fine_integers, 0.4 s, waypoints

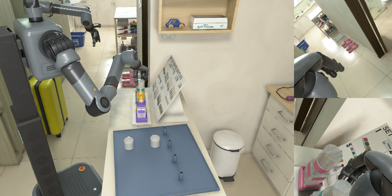R 535 -148 1010, 2 -1 -100, 95 32 2, 46, tips 17 14 123, 26 75 124, 6 76 124, -14 43 56. L 518 424 1118, 0 0 -100, -64 -77 0, 96, tips 17 13 122, 29 -106 123, 6 -107 125, -18 -107 121. Camera -177 -1183 1627, 51 69 -51, 81 -59 0
53545,-14770,100999,18166,25372,63,4576,1700,1359,12323,2613,7537,12448,560,7632,12444,-1359,4302,5595,51758,42411,111833,-29513,10741,-77,9600,1687,1264,12196,2906,-10598,12349,560,-10690,12459,-1799,-10702,12099

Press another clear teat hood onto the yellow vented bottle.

53189,-17178,105044,18012,25550,-30,6461,1700,559,12323,2724,8647,12449,560,8727,12448,-1350,4034,6489,51789,42408,111803,-29512,10739,-73,9600,1684,1264,12196,2906,-10598,12349,560,-10690,12459,-1799,-10702,12099
